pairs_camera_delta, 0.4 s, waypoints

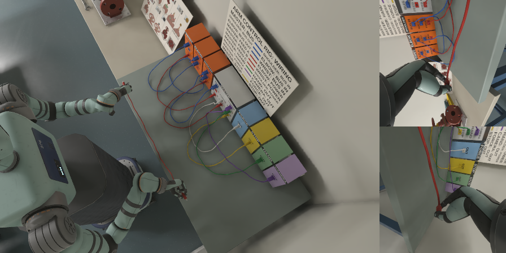R -29 302 1104, 46 78 42, 80 -57 20, 1, tips 13 30 104, 13 51 105, 5 38 53. L -332 -207 1274, -29 -46 84, -93 35 -13, 3, tips 13 -28 105, 14 -49 106, 6 -37 54. Base. Camera 2058, 1 -32 -95

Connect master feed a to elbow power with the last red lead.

R: position x=-4 y=-22 z=-35 rotation rx=-0.4 ry=-2.9 rz=-9.9 grip=-1 thumb thumb_x=+1 thumb_y=+10 thumb_z=-4 index index_x=+2 index_y=-10 index_z=-3 middle middle_x=+0 middle_y=+0 middle_z=+0 | L: position x=+3 y=-4 z=-40 rotation rx=+0.3 ry=+3.2 rz=+9.8 grip=-3 thumb thumb_x=+1 thumb_y=-12 thumb_z=-4 index index_x=+2 index_y=+11 index_z=-4 middle middle_x=+0 middle_y=-1 middle_z=+0 | base forward=+0 left=+0 turn_left=+0.0
